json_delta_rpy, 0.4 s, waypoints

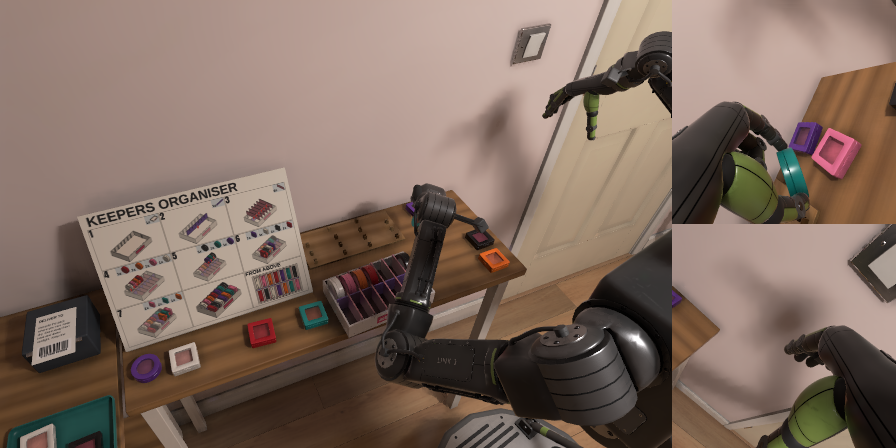R 450 -333 1077, 0 0 -100, 100 0 0, 96, tips 15 -12 123, 21 106 124, 4 106 125, -13 107 122, -28 104 102. L 546 -12 871, 34 -7 -94, -61 75 -28, 31, tips 16 -15 124, 15 -77 125, 7 -45 63, -10 -42 56, -22 -42 51. Base. Camera -24 613 1621, 61 -39 -69, -54 -84 -1

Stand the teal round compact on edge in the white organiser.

{"right": {"position": {"x": -0.1, "y": -0.1, "z": 0.0}, "rotation": {"roll": -0.1, "pitch": -0.1, "yaw": 0.0}}, "left": {"position": {"x": -22.9, "y": 58.4, "z": 16.9}, "rotation": {"roll": -8.5, "pitch": 18.1, "yaw": 14.0}, "grip": 0.16, "thumb": {"thumb_x": 0.4, "thumb_y": -12.4, "thumb_z": -2.1}, "index": {"index_x": 1.0, "index_y": 11.6, "index_z": -1.7}, "middle": {"middle_x": 0.0, "middle_y": 0.0, "middle_z": -0.1}, "ring": {"ring_x": -0.1, "ring_y": -0.2, "ring_z": -0.1}, "little": {"little_x": 0.7, "little_y": 0.8, "little_z": 0.6}}, "base": {"forward": 0.0, "left": -0.1, "turn_left": 0.0}}
